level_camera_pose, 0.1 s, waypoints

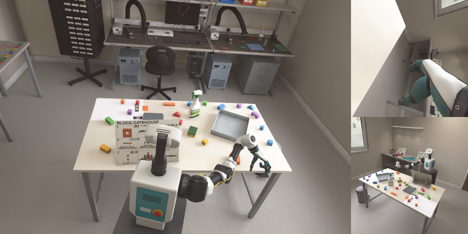R 669 1180 943, -7 82 -57, 99 0 -11, 86, tips 15 -4 124, 24 97 125, 6 97 125, -10 40 66, -22 40 60. Base. Camera 1256, 6 63 77, 100 -10 0
R667795486493582443599500489086t500500500i500500500m500500500r500500500l500500500 B500500500

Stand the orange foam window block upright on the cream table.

R665795488494587450599500489086m500501500l501500500 B499499500
